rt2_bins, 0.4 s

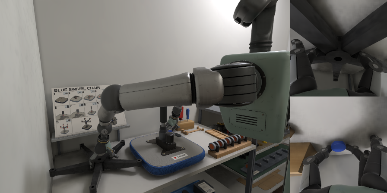R 732 -419 19, 38 -12 -92, 31 95 0, 33, tips 0 -26 145, 23 84 142, 0 24 147, -23 79 145. L 707 289 49, 29 0 -96, 0 100 0, 91, tips 0 55 145, 23 -96 135, 0 -54 147, -23 -102 129. Base. Camera -57 690 568, 69 -70 -17, -71 -70 -2

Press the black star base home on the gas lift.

0 128 128 128 128 128 128 218 128 128 128 128 128 128 128 128 128 128 128 128 128 128 128 128 128 128 105 128 119 128 128 126 126 128 135 128 128 128 128 128 128 128
